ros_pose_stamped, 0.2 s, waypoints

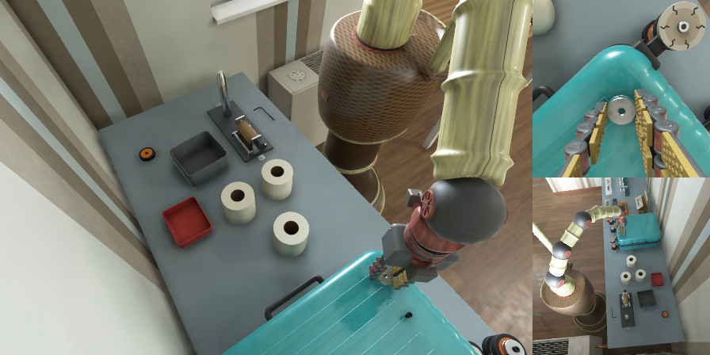R 383 648 235, 0 -1 -100, -91 41 0, 30. Base. Camera 652 736 828, -17 -54 -83, -95 32 -2
pose: {position: {x: 0.3829, y: 0.6478, z: 0.2351}, orientation: {x: 0.542, y: -0.840, z: 0.003, w: 0.005}}
gripper: {position: 0.0301}
base: {forward: 0.0000, left: 0.0000, turn_left: 0.000}

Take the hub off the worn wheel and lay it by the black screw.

pose: {position: {x: 0.3889, y: 0.6506, z: 0.2220}, orientation: {x: 0.513, y: -0.859, z: 0.003, w: 0.002}}
gripper: {position: 0.0463}
base: {forward: 0.0003, left: -0.0001, turn_left: 0.000}
